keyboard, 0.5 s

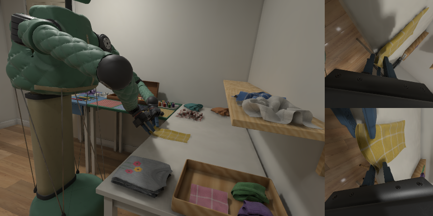R -35 413 994, 69 69 -22, 63 -72 -29, 22. L -10 414 1082, 20 63 -75, 44 -74 -51, 25. Base. Camera 1213, 2 25 97, 100 -8 0

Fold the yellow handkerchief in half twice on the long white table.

R> a9 f4 w5 x17 L> a6 f3 w7 x25
